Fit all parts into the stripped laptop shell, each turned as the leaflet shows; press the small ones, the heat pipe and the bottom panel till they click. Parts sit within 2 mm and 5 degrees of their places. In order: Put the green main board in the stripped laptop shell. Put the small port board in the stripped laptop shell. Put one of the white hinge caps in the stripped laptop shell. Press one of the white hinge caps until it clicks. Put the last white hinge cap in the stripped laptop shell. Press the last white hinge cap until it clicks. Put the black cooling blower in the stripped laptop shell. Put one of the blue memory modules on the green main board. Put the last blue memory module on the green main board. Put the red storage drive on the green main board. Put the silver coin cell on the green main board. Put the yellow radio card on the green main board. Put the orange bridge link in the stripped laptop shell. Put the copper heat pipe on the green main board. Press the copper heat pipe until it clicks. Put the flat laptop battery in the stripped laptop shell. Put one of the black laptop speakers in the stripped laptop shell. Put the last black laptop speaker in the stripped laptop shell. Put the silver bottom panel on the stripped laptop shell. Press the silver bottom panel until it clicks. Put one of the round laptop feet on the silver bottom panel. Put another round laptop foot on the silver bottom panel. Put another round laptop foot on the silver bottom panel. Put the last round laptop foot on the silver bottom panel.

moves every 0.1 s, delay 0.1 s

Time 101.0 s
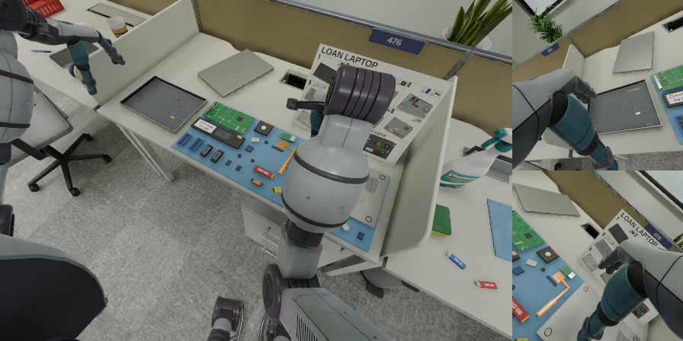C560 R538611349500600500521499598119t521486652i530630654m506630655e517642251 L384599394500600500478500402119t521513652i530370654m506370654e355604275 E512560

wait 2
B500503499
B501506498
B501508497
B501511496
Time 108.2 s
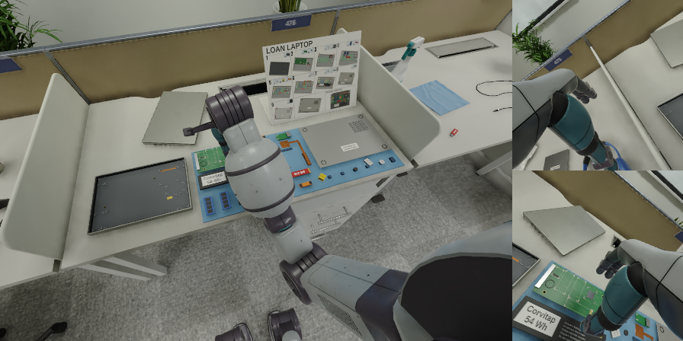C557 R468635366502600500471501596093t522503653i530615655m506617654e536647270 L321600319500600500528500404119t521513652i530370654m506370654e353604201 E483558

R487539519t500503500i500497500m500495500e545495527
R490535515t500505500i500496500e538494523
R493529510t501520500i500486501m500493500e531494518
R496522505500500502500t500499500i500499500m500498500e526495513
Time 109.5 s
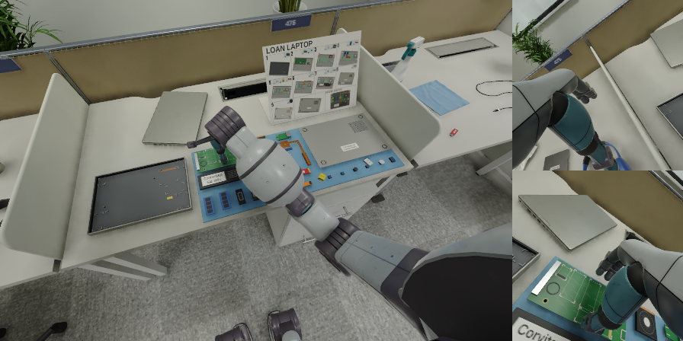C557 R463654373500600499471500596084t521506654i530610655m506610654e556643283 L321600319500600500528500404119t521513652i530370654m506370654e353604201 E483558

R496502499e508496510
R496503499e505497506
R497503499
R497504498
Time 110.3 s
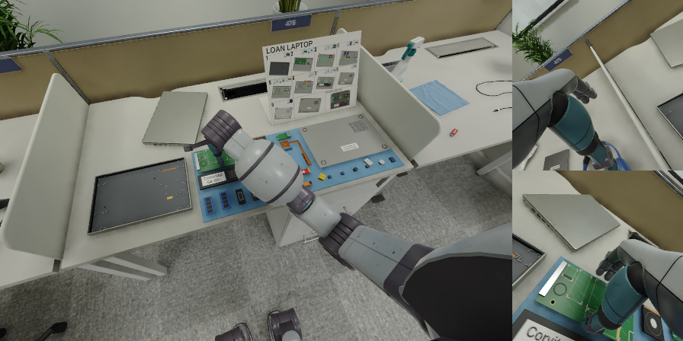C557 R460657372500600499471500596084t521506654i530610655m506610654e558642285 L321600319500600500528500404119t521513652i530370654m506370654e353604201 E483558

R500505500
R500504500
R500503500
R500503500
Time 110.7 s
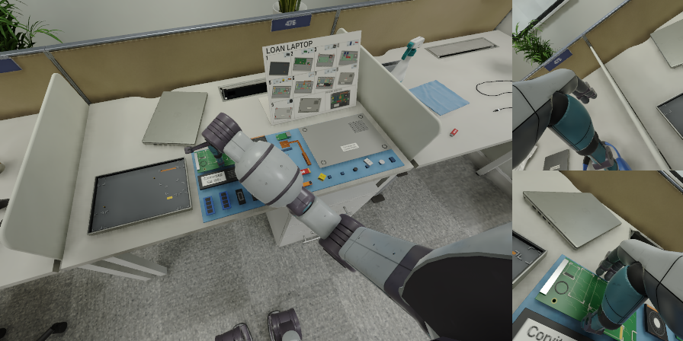C557 R460659372500600500471500596084t521506654i530610655m506610654e558643284 L321600319500600500528500404119t521513652i530370654m506370654e353604201 E483558

hold
R500500500
hold
hold
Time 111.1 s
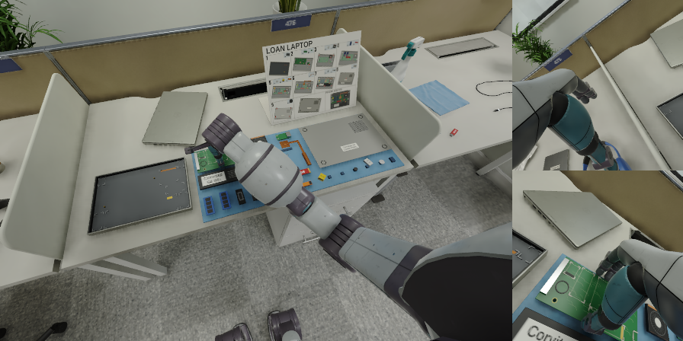C557 R460659372500600499471501596085t521505653i530610655m506610654e558643285 L321600319500600500528500404119t521513652i530370654m506370654e353604201 E483558

R500500500
Rt500500499
hold
Rt500501500i500498500m500498500
Rt500505500i500495500m500495500
Rt500507501i500491500m500495500
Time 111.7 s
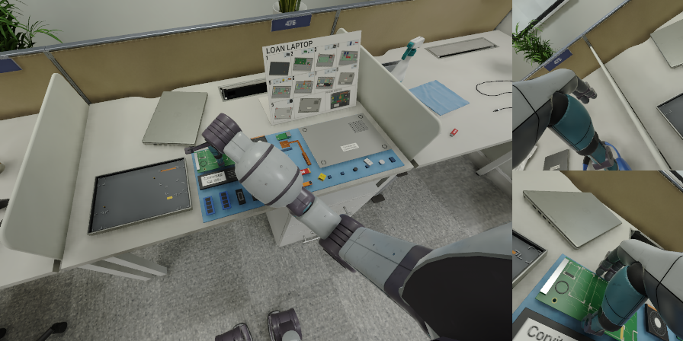C557 R460659372500600499471501596081t521506653i530608655m506608654e558643284 L321600319500600500528500404119t521513652i530370654m506370654e353604201 E483558

Rt500506500i500496500m500495500
Rt500505500i500495500m500499500
R500501500t500499500i500499500
Rt500506500i500496500m500498500
R500502500t500512500i500493500m500496500
Rt501516499i500490499m500494499
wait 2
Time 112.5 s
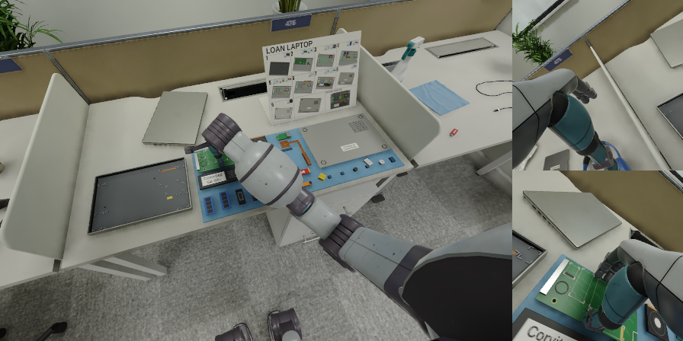C557 R460659372500600499471501596073t521511653i530602655m506606655e558643284 L321600319500600500528500404119t521513652i530370654m506370654e353604201 E483558

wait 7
R499493500
R496486498
R485482493500500501500e498492516
R473485487e494489522
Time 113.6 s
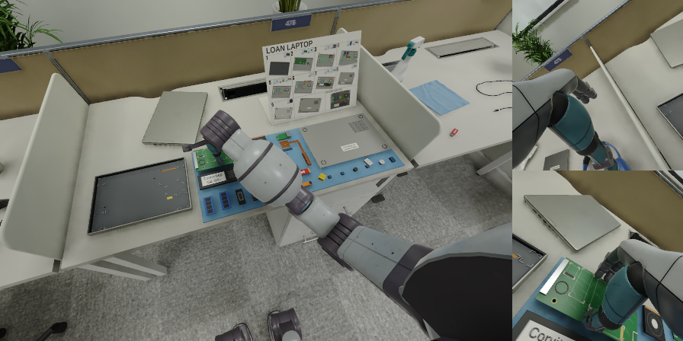C557 R457654370499600499471500596073t521511653i530602655m506606655e557641287 L321600319500600500528500404119t521513652i530370654m506370654e353604201 E483558

R462488483e489485528
R453492478e484483531
R451495477e475487521
R451498476e464496506
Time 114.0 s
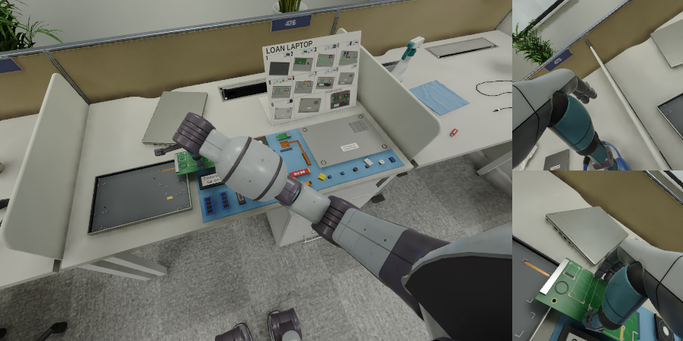C557 R440651362500600500471500596073t521511653i530602655m506606655e550636298 L321600319500600500528500404119t521513652i530370654m506370654e353604201 E483558

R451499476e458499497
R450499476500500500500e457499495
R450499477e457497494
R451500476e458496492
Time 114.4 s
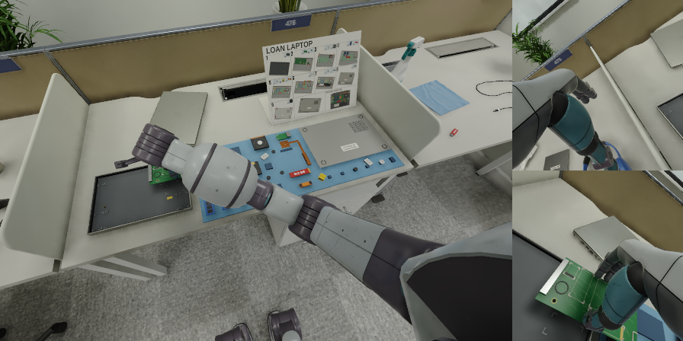C557 R419651352500600499471501596073t521511653i530602655m506606655e532635296 L321600319500600500528500404119t521513652i530370654m506370654e353604201 E483558

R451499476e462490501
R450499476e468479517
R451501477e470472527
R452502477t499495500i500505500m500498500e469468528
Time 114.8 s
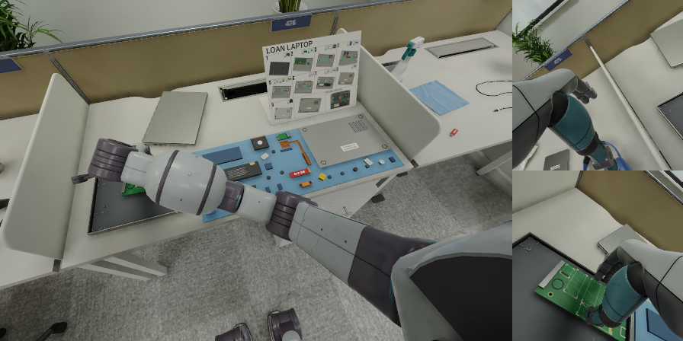C557 R398651342500600500471500596052t522525652i530593654m506601654e517627302 L321600319500600500528500404119t521513652i530370654m506370654e353604201 E483558

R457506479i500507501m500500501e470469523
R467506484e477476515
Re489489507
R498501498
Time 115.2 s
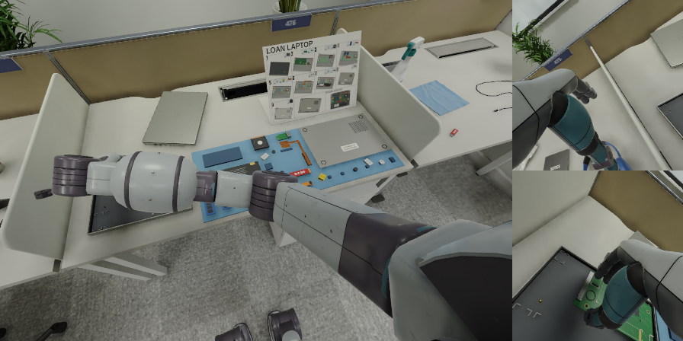C557 R384653336501600500471500596064t521516653i530600655m506601655e507617308 L321600319500600500528500404119t521513652i530370654m506370654e353604201 E483558

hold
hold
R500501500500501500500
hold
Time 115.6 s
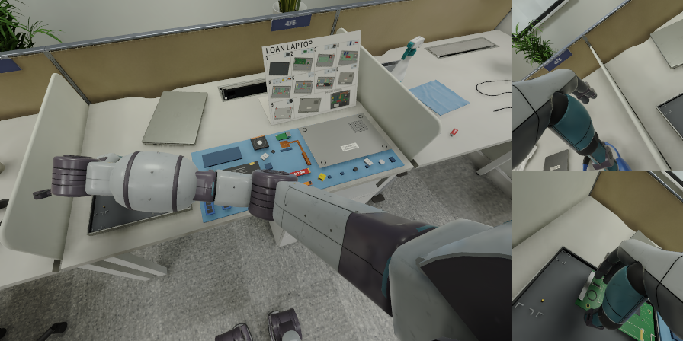C557 R384653336500600500471500596065t521516653i530600655m506601655e507617308 L321600319500600500528500404119t521513652i530370654m506370654e353604201 E483558

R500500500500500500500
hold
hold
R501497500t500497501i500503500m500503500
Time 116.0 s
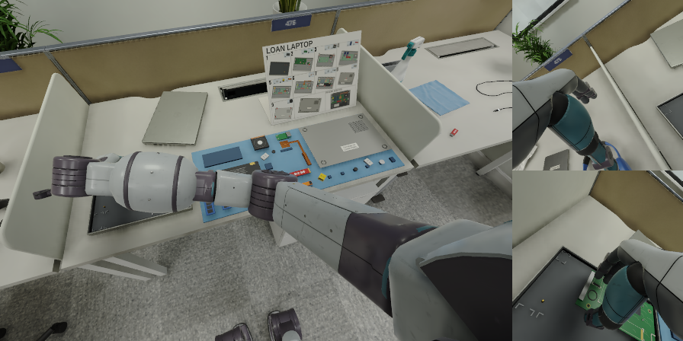C557 R384653336500600500471500596065t521516653i530600655m506601655e507618308 L321600319500600500528500404119t521513652i530370654m506370654e353604201 E483558

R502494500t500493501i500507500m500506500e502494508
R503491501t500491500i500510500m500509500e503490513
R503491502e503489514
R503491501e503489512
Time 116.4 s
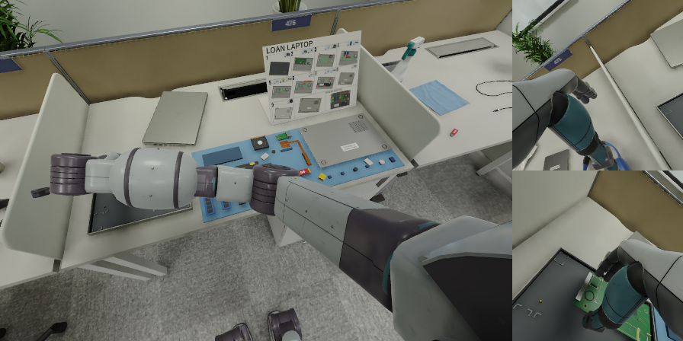C557 R386649336500600500472500596082t521507653i530610655m506609655e508614312 L321600319500600500528500404119t521513652i530370654m506370654e353604201 E483558

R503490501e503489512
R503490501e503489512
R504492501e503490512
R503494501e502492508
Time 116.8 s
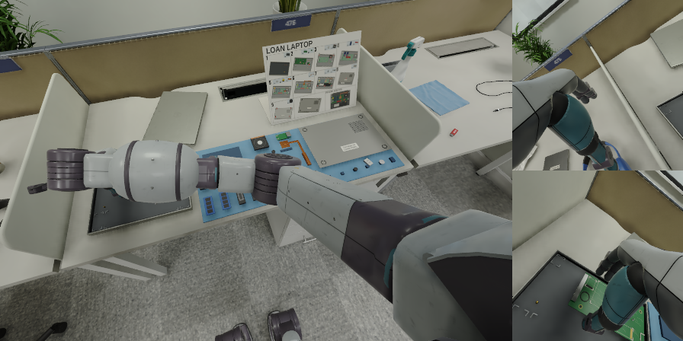C557 R387646337500600500472500596084t521506653i530610655m506610655e510610317 L321600319500600500528500404119t521513652i530370654m506370654e353604201 E483558

hold
hold
hold
R512498506e513490515
